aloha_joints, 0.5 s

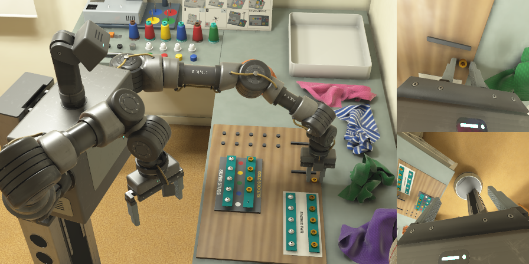R joints 153 31 -111 123 -72 52 -150, 373 -212 456, 0 0 -100, -50 -86 0, 110. L joints 86 26 -125 43 -61 23 38, 647 415 24, 0 0 -100, 97 24 0, 31. Torso joints 749. Base. Camera 790 -994 1452, -28 70 -66, 94 35 -3
[1.509, 0.453, -2.175, 0.750, -1.073, 0.403, 0.663, 0.28, 2.672, 0.544, -1.944, 2.138, -1.264, 0.901, -2.626, 1.00, 0.749, 0.000, 0.000, 0.000]

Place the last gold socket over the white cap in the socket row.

[1.501, 0.453, -2.173, 0.742, -1.065, 0.405, 0.661, 0.28, 2.673, 0.544, -1.943, 2.139, -1.264, 0.902, -2.626, 1.00, 0.749, 0.000, 0.000, 0.000]
